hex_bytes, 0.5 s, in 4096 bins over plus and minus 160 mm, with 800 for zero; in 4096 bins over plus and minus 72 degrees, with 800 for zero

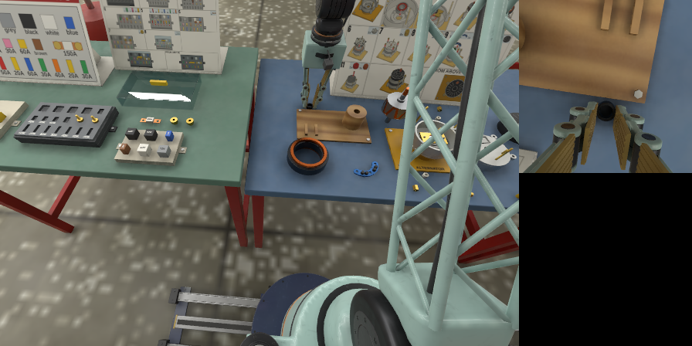R 196 615 710, 0 100 0, -100 0 6, 24. Base. Camera 1443, 0 85 53, 100 0 0

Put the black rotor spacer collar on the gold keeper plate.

8377A45C28007FC7D5EBB800800800
